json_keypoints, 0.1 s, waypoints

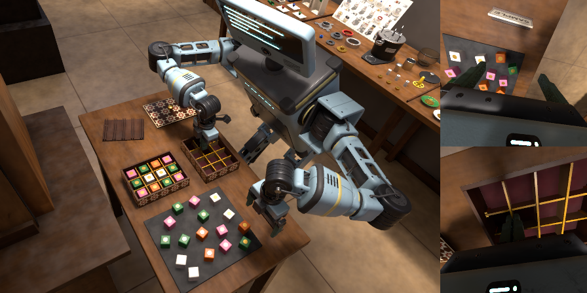R 371 -47 31, 0 0 -100, 3 100 0, 2. L 435 362 144, 0 -1 -100, 2 100 -1, 110. Base. Camera 880 624 968, -45 -50 -74, -82 57 11
{"right": {"points": [370.4, -46.6, 151.1, 370.5, -58.1, 31.1, 371.2, -35.8, 31.0]}, "left": {"points": [435.0, 363.3, 263.9, 436.2, 427.4, 143.5, 433.6, 297.4, 144.4]}, "base": [0.0, 0.0, 0.000]}

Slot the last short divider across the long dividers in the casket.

{"right": {"points": [370.0, -47.5, 149.1, 370.4, -68.5, 29.2, 371.7, -27.2, 29.1]}, "left": {"points": [434.4, 363.8, 264.1, 435.5, 427.9, 143.6, 432.9, 297.9, 144.6]}, "base": [-0.3, 0.1, 0.000]}
